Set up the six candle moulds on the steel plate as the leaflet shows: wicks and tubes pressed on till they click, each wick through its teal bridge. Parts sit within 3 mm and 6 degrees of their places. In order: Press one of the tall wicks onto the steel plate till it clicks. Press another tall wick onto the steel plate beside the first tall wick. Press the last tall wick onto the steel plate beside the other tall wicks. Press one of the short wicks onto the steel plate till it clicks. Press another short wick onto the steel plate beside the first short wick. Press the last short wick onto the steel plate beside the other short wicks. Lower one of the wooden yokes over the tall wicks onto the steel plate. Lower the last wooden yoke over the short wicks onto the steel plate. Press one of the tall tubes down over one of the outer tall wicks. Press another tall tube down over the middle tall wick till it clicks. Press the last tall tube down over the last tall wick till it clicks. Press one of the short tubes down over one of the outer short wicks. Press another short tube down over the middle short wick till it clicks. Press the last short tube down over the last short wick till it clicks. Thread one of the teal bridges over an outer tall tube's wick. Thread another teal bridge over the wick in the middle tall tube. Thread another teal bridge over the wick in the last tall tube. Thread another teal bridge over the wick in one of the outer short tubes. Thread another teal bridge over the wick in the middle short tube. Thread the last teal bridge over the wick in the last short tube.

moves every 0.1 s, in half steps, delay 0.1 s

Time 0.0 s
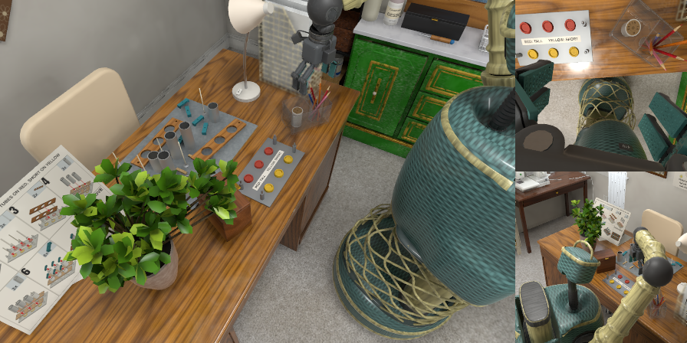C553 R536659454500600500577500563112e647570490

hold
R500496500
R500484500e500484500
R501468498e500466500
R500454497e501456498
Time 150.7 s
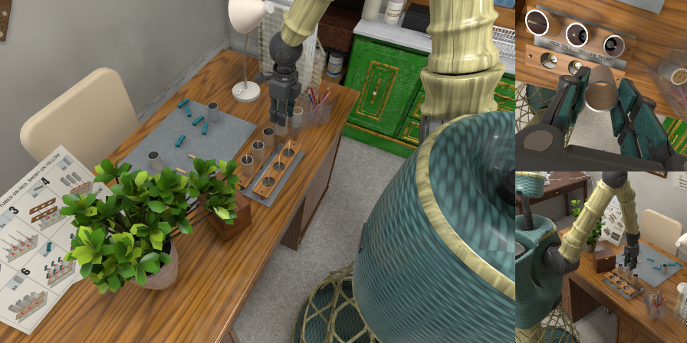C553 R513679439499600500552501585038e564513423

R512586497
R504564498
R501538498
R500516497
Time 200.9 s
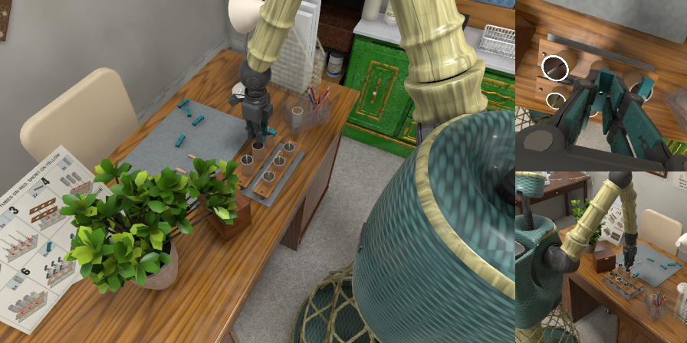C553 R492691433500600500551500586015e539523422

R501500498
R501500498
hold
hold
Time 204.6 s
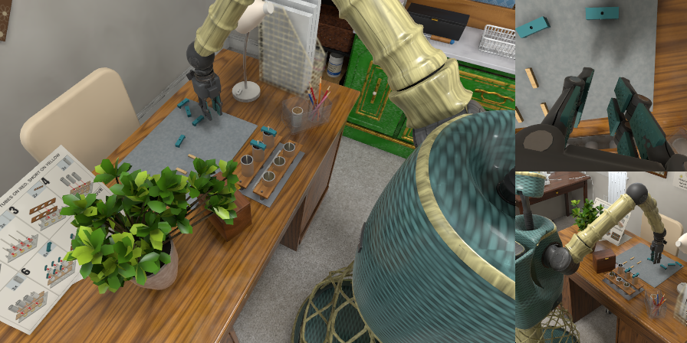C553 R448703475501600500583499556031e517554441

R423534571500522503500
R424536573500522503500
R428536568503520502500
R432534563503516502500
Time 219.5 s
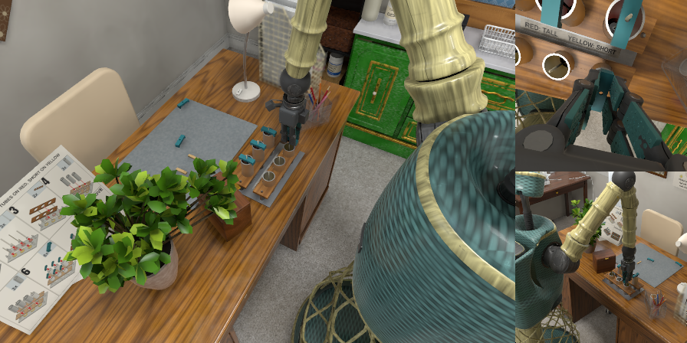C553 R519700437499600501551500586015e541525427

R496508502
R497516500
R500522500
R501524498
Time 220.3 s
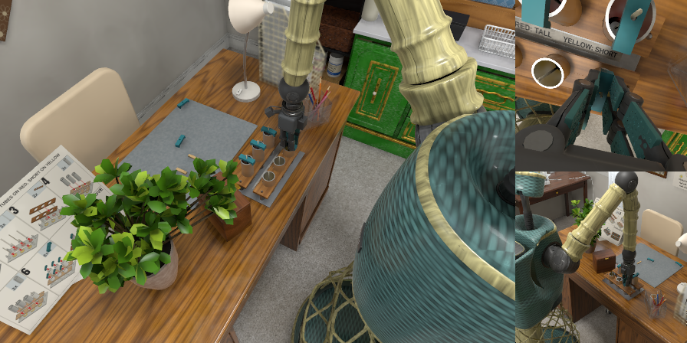C553 R519707438499600501551500586015e533531429

R500506500
R498502499
hold
hold
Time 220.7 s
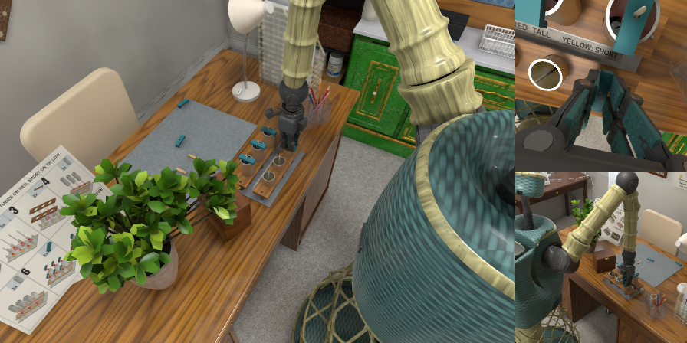C553 R519709438499600501551500586015e531532429

hold
R501500498500500500510
hold
hold
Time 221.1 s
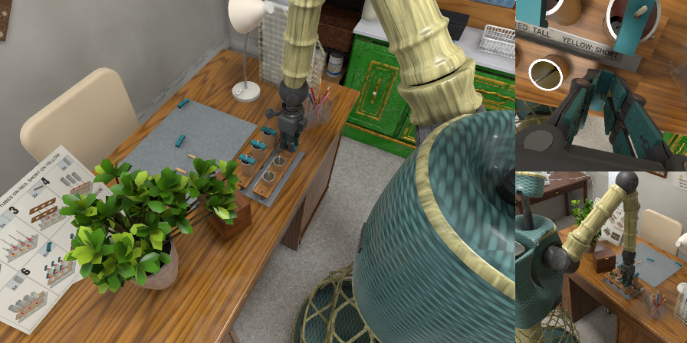C553 R519709437499600501551500586020e531532429

hold
R500490500
R500474500
R491450505500498500500
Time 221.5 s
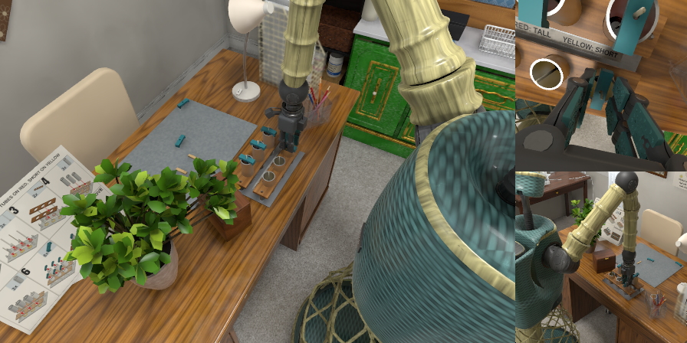C553 R518708438499600501551500586026e532532429

R473428517500492500500e592454507
R452428531500486500500e598466522
R430446546500478500500e573492540
R412468556498472499500e542518554
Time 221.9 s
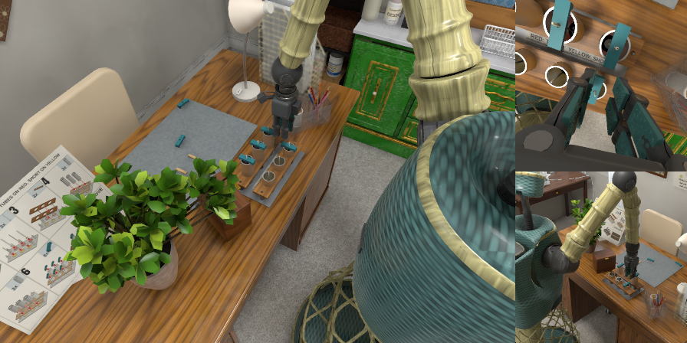C553 R511694442499600501544499590026e549523430

R404486556500468497500e517534559
R404498554500468500505
R402502552502466501500
R403508551500464500500
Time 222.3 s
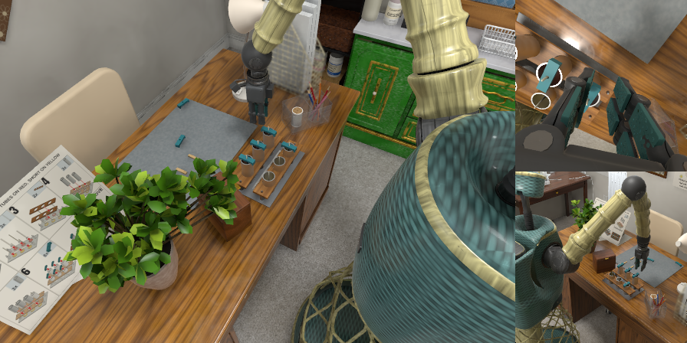C553 R493691453500600500525500597029e554530443

R402514550500464500500
R402518550500464503500e472568554
R405520549500462503500
R406522551500462503500
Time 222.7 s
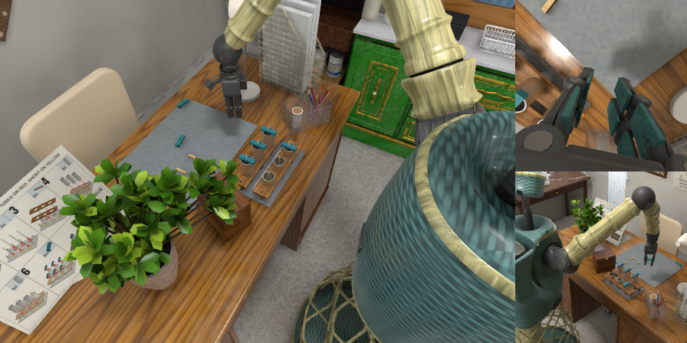C553 R469694466500600500494500600031e548543454

R408524552502464501500
R408526555502464501500
R410526556500462503500
R411526560499462502500e459584529
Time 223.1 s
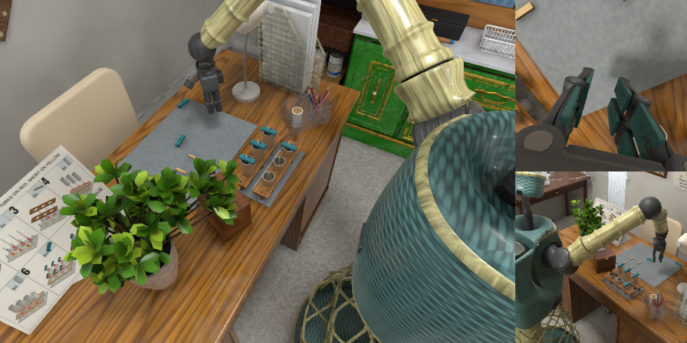C553 R449699478501600500467500594031e539559462

R413528564502464501500e456588524
R416530566502466501500
R418530568500466503500
R423532571500468503500
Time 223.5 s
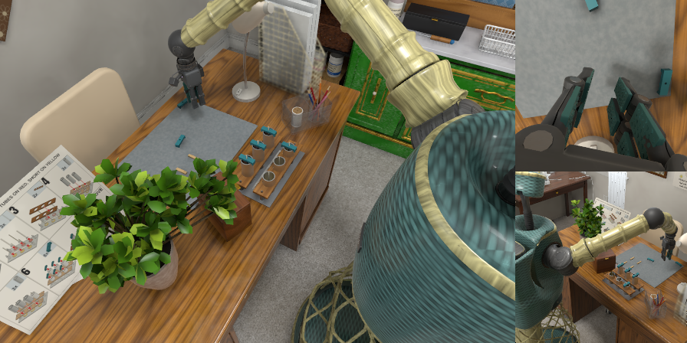C553 R433704490501600500446501584031e529578467

R429534576502470501500
R435538576503472502500
R445542569503476502500
R459538554503480502500
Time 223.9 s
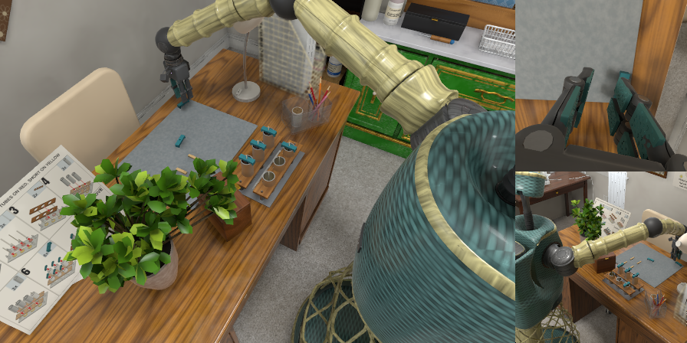C553 R416712509501600499427501568031e517599466

R477530533
R490520513502496501500
R494508501
hold
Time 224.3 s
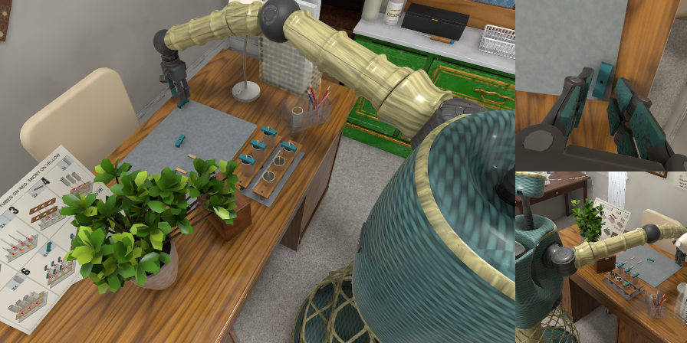C553 R412718516501600500422501563031e510614464

hold
hold
hold
R501504498
R501512498
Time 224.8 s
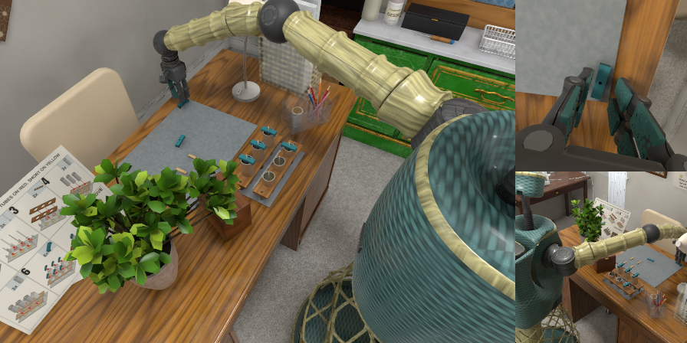C553 R412718516501600500422500562031e510614463

R501524498
R500532497
R501528498
R500518500
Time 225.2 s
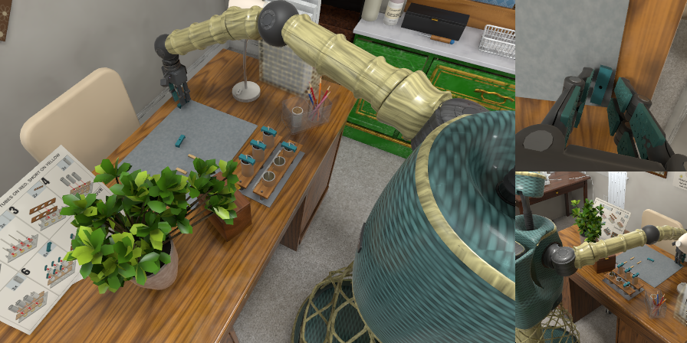C553 R412723515501600500422501562031e509618463

hold
R500500497502498501500
R501498498502498501469
R501498498500500500500
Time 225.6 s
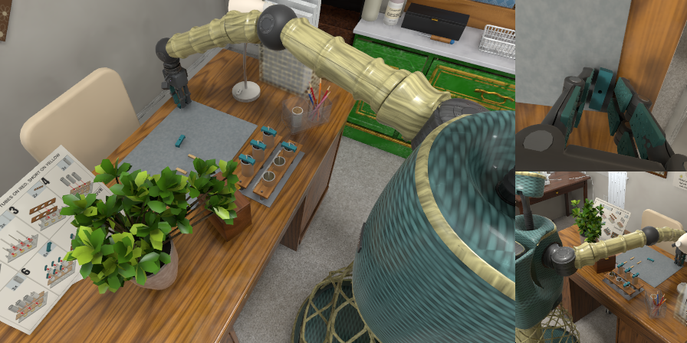C553 R412725516500600500422500562031e509619463

hold
hold
hold
hold
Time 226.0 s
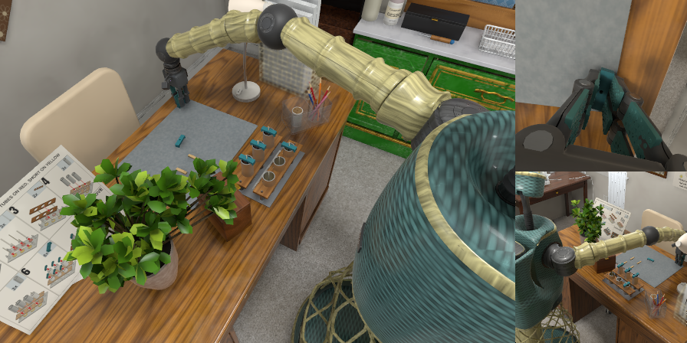C553 R412725516500600500422500562015e509619463

hold
R500484497
R499466489500502500500
R494448462500510500500
R494442431500516500500e514426501
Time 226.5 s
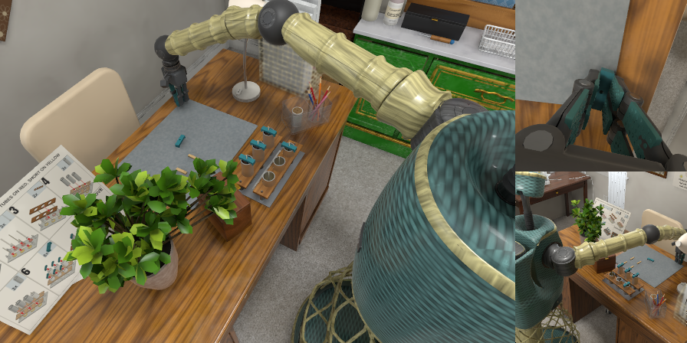C553 R412721514500600500423500563015e509616463

R507444411500520500500
R526454406500524500500
R547462409498528499500
R562466416498530499500
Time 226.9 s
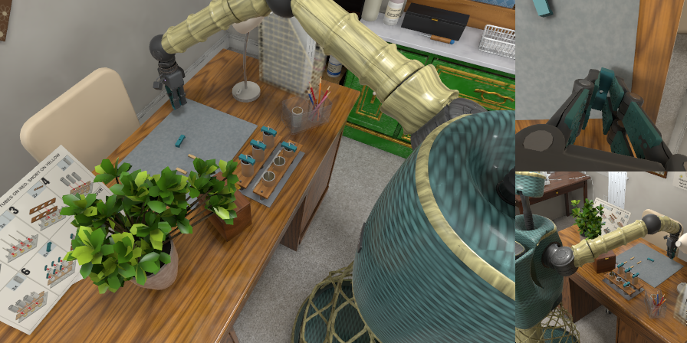C553 R415710495499600501434499575015e514596463

R572468422497530500500
R579468427498532499500e551416497
R584472434497534498500e549422493
R588474437497534498500e546422488
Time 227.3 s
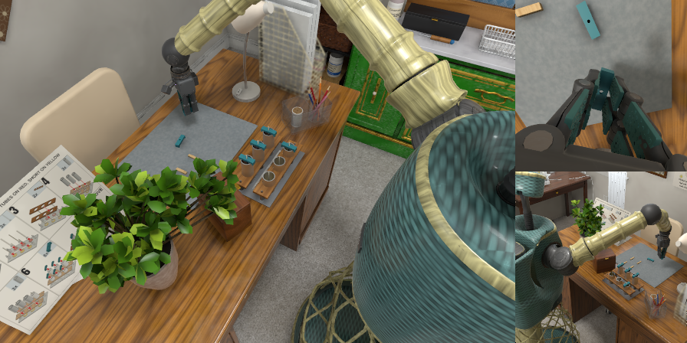C553 R428704481499600501451498587015e524576463

R590474441498534499500e545422482
R594476442500534497500e543424478
R593476444500534497500
R592478445498534499500
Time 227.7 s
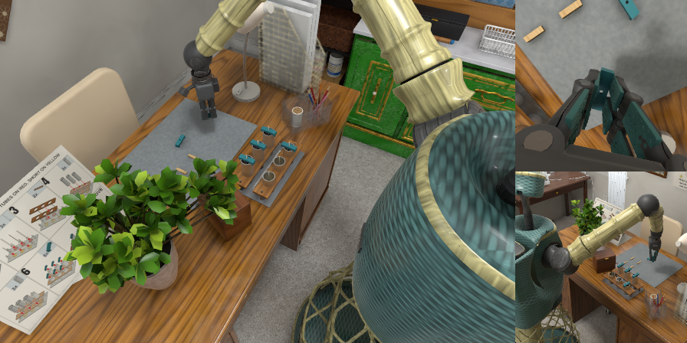C553 R448699468499600500474499597015e535558459

R594480447498536499500
R595478448500536497500
R595478448500534497500e532434454
R595480445500534497500e531438451
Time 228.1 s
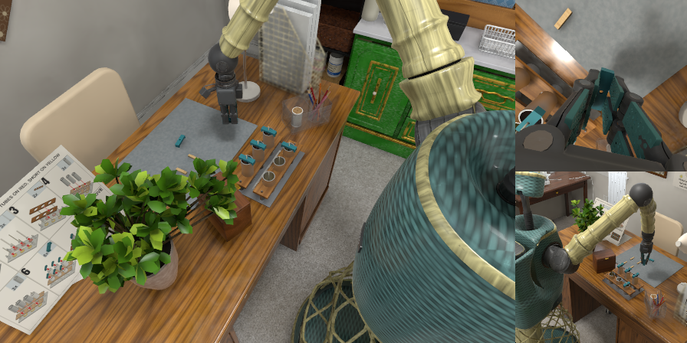C553 R471694455499600500503500600015e542542450

R595482445498534499500e525440446
R592484445500532500500e522442441
R590486441501530498500
R588492437500530497500
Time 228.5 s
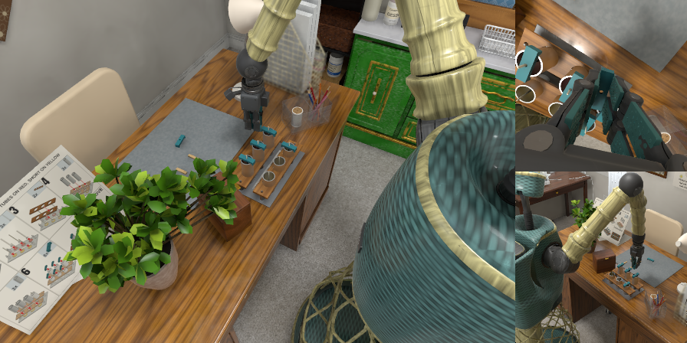C553 R491691443498600501528500596015e548529438

R582498429498530499500
R570510425498526499500
R546528432500520497500
R524544445500514497500
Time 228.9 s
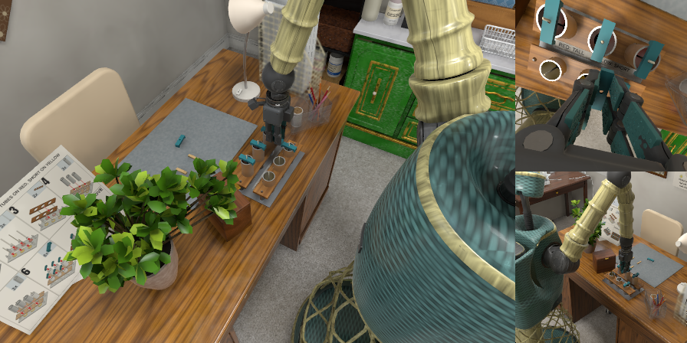C553 R508692428499600501547500588015e546520422

R505542471500508500500
R502532491
R501516498
hold
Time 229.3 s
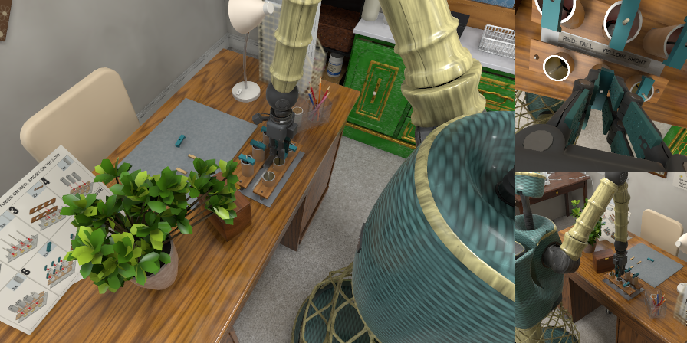C553 R510700422499600501552500586015e532524415

hold
hold
hold
R503506500
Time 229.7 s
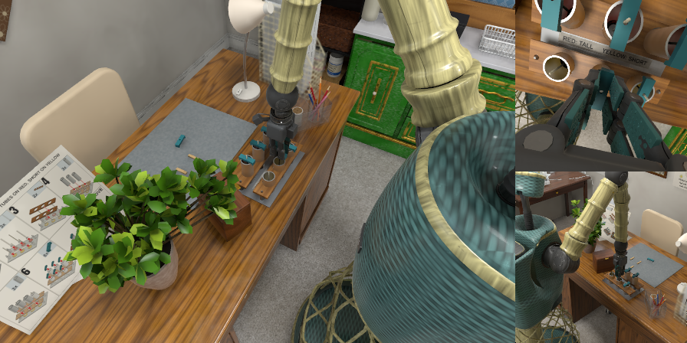C553 R509700422499600501552500586015e531524415

R502512497
R501518498
R500522500
R500524500
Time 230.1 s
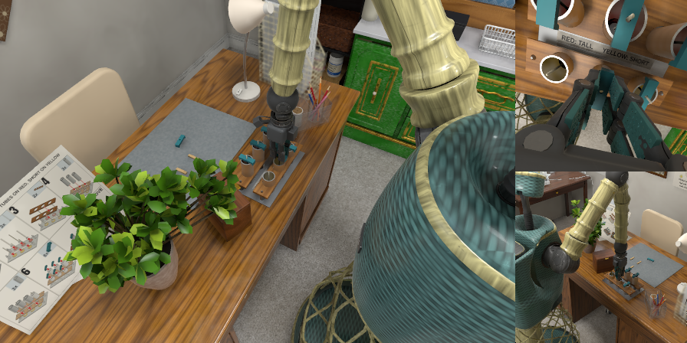C553 R510703422499600501551500586015e528526415

R500522500
R501518498
R500516500
R500512500
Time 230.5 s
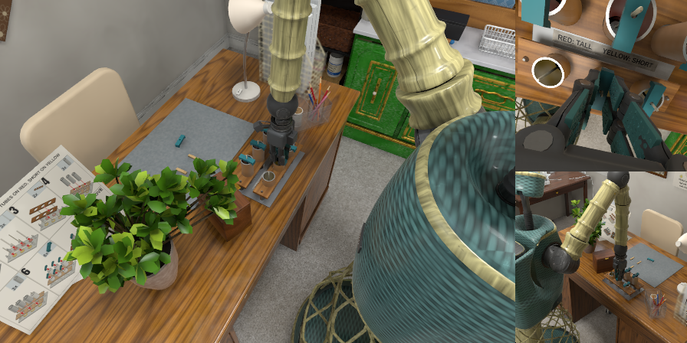C553 R510707422499600501551500586015e523530415

R500506500
hold
hold
R500500500500500500510
hold
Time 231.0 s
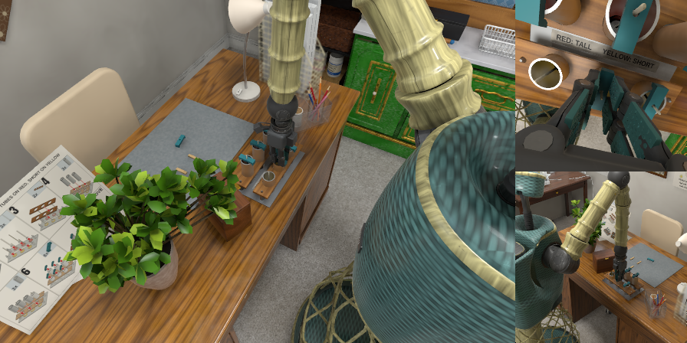C553 R510709422499600501552500586015e521532416

hold
R501500498
R500492497
R498476499
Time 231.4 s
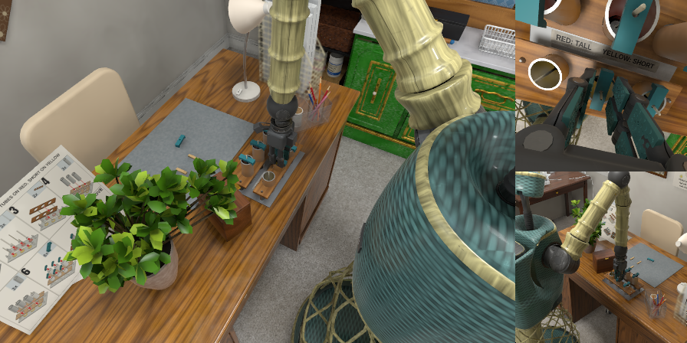C553 R510709422499600501551500586026e521532416

R493452502500502500500
R481430508500506500500
R458426518500514500500
R431442529500524500500e555476518
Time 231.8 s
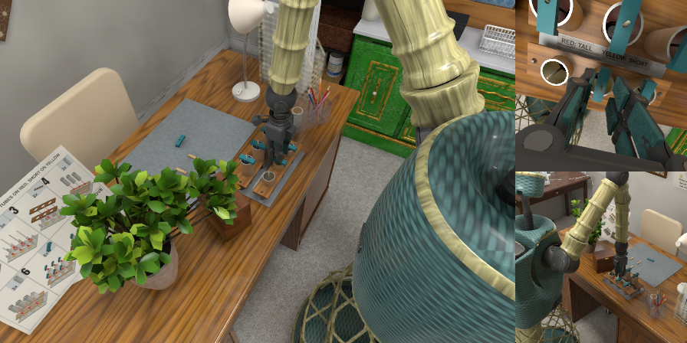C553 R508699423499600501553500585026e532524416

R413464536498532499500
R409486537498534499500
R413500536500534500504
R417506534502536501500
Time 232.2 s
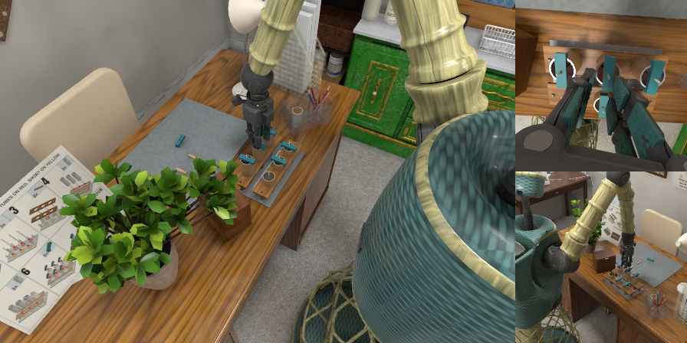C553 R491691430500600500570500571026e537523419

R420512533502536501500
R421518535500536500500
R423520533500534500500
R423520533502534501500e449540503
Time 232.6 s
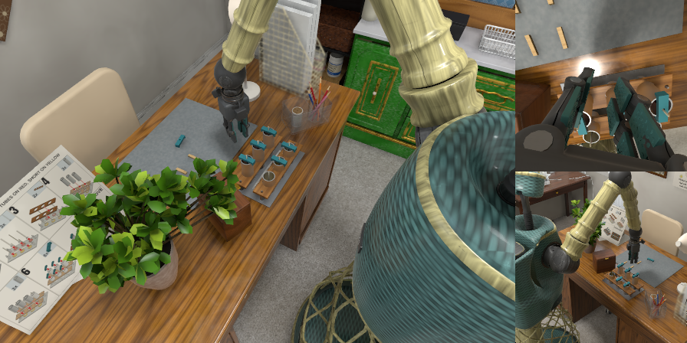C553 R473693437500600500587500549030e527530419

R423522533502536501500
R424524531502536501500
R424526531500536503500
R423526533500534503500
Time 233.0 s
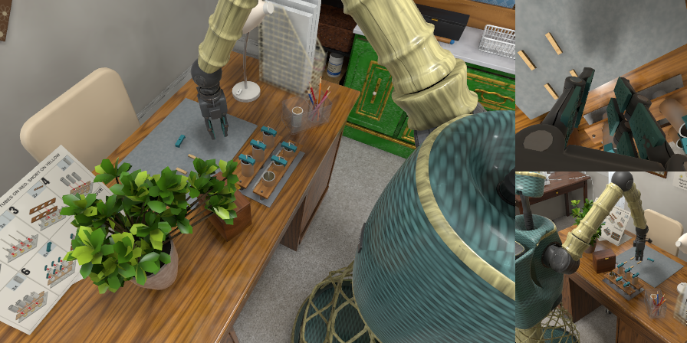C553 R458697444501600500596499528030e515539419

R421528535502534501500
R419530535502536501500
R416534535502536501500
R413538538502534501500e448574502
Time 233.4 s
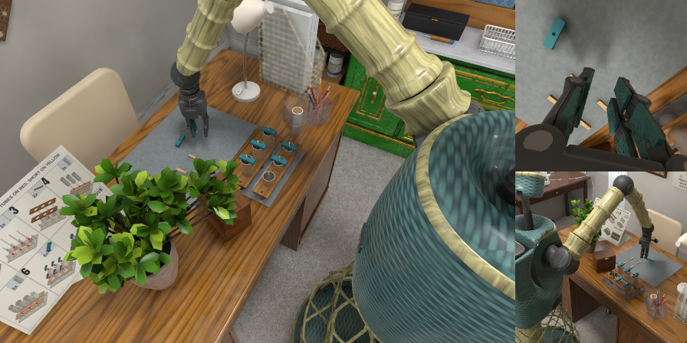C553 R439704452501600500600499498030e503551418

R417540536502532501500
R427544531500528503500
R444540522500520503500
R469532514502510501500
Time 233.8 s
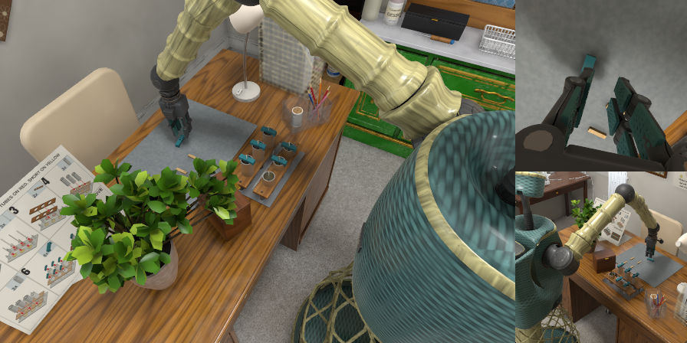C553 R421713460501600500596499474030e492568418

R488518506
R497508500
R500500500
hold
